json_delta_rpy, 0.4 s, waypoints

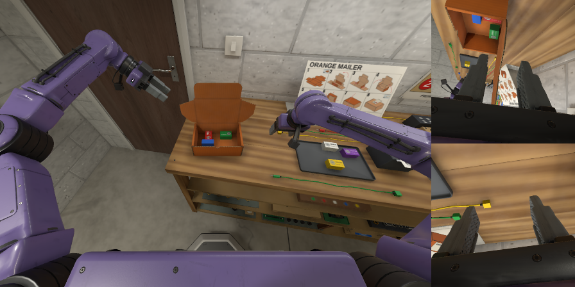R 530 -273 116, 41 -3 -91, 9 100 0, 68. L 626 199 233, 0 -67 -74, 100 0 0, 40. Base. Head 0 52. Camera 125 0 558, 61 0 -79, 0 -100 0

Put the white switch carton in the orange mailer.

{"right": {"position": {"x": -19.7, "y": -180.8, "z": -21.2}, "rotation": {"roll": -0.1, "pitch": 0.2, "yaw": -3.8}}, "left": {"position": {"x": 0.1, "y": 0.5, "z": -0.2}}, "head": {"pan": 0.1, "tilt": -0.1}}
